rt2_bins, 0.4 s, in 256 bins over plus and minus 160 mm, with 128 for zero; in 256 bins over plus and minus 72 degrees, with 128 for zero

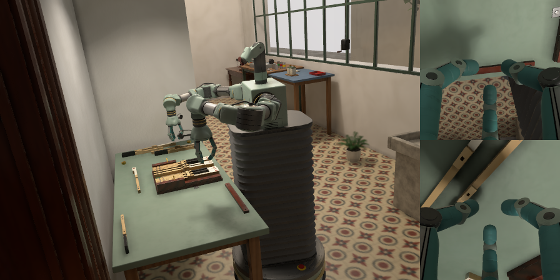R 524 -399 104, 0 0 -100, -38 92 0, 32, tips 0 -24 147, 21 12 146, -21 12 147. L 370 331 221, 0 0 -100, 52 -85 0, 31, tips 0 24 147, 20 -12 147, -21 -12 147. Base. Camera 395 1760 771, -4 -95 -31, -99 8 -12

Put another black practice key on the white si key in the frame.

0 127 118 110 128 128 118 199 128 128 128 128 128 128 128 128 128 128 128 128 128 128 128 199 128 128 128 128 128 128 128 128 128 128 128 128
